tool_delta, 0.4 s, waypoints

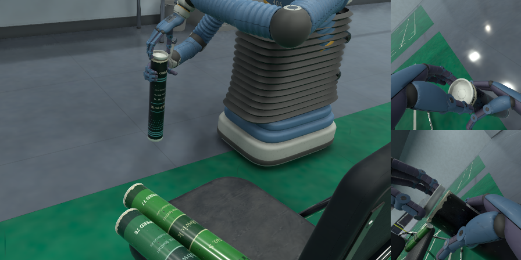R -82 580 1436, 38 -6 -92, -92 4 -38, 65, tips 9 2 144, 22 84 142, 6 80 142, -10 82 137. L -83 499 1464, 0 99 13, 83 -7 56, 66, tips 20 -28 148, 22 -109 142, 6 -109 142, -11 -123 136. Camera 1080, 3 50 86, 100 -7 0

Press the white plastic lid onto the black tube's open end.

R501500500500500500486t501509501i499490500m500500500r500499501 L500499501500496500496t500498500i500502500m500500500
